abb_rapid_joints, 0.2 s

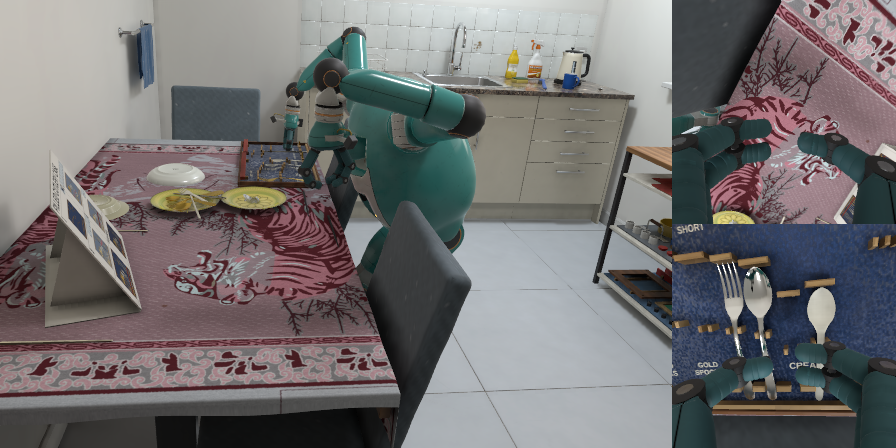R joints 75 139 -100 118 -60 39 -99, 224 -569 69, 12 7 -99, -21 -97 -9, 18, tips 0 -18 130, 12 17 130, -12 17 131. L joints 108 113 -69 99 -71 102 34, 401 498 289, 0 0 -100, 94 34 0, 21, tips 0 20 130, 12 -18 130, -12 -18 130. Torso joints 400. Base. Camera 760 1609 690, -30 -87 -38, -95 31 6
T_ROB_R: MoveAbsJ [74.5,139.2,-100.1,118.3,-60.0,38.7,-98.6], vmax, fine, tool0;
T_ROB_R: g_MoveTo 18.3;
T_ROB_R: Set_thumb [0.0,-18.1,129.6];
T_ROB_R: Set_index [11.5,17.3,130.4];
T_ROB_R: Set_middle [-11.5,17.3,130.8];
T_ROB_L: MoveAbsJ [108.4,113.3,-69.0,98.9,-71.0,102.5,34.2], vmax, fine, tool0;
T_ROB_L: g_MoveTo 21.4;
T_ROB_L: Set_thumb [0.0,20.2,129.7];
T_ROB_L: Set_index [11.5,-18.4,130.3];
T_ROB_L: Set_middle [-11.5,-18.3,130.3];
Set_torso [399.9];
Set_base [0.0,0.0,0.0];

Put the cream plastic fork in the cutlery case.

T_ROB_R: MoveAbsJ [67.8,136.7,-85.1,125.1,-67.4,39.9,-75.5], vmax, fine, tool0;
T_ROB_R: g_MoveTo 17.1;
T_ROB_R: Set_thumb [0.0,-16.4,128.4];
T_ROB_R: Set_index [11.5,16.3,129.9];
T_ROB_R: Set_middle [-11.5,16.3,130.3];
T_ROB_L: g_MoveTo 21.5;
T_ROB_L: Set_thumb [0.0,20.7,129.7];
T_ROB_L: Set_index [11.5,-18.5,130.2];
T_ROB_L: Set_middle [-11.5,-18.4,130.3];
Set_base [0.1,0.0,0.0];
